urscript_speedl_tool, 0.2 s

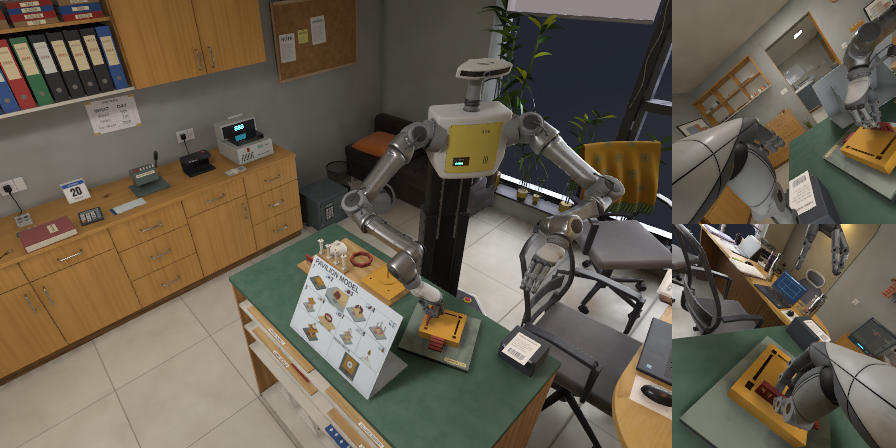R 287 1107 1048, 2 100 1, 92 -1 -38, 2, tips 18 44 132, 25 63 134, 6 63 132, -11 43 71. L 603 951 1012, -29 91 -30, 62 42 66, 104, tips 9 10 133, 25 -112 135, 6 -113 135, -11 -113 131. Base. Camera 1183, -3 56 83, 100 5 0

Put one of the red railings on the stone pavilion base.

speedl(in_tool([0.002, 0.004, 0.008, 0.00, 0.00, 0.00]), a=5) # right
rq_move(255) # right
set_thumb([0.000, 0.000, 0.000]) # right
set_index([0.000, 0.000, 0.000]) # right
set_middle([0.000, 0.000, 0.000]) # right
set_ring([0.000, 0.000, 0.000]) # right
speedl(in_tool([0.000, 0.000, 0.000, 0.00, 0.00, 0.00]), a=5) # left
rq_move(0) # left
set_thumb([0.000, 0.000, 0.000]) # left
set_index([0.000, 0.000, 0.000]) # left
set_middle([0.000, 0.000, 0.000]) # left
set_ring([0.000, 0.000, 0.000]) # left
set_base([0.000, 0.000, 0.00])
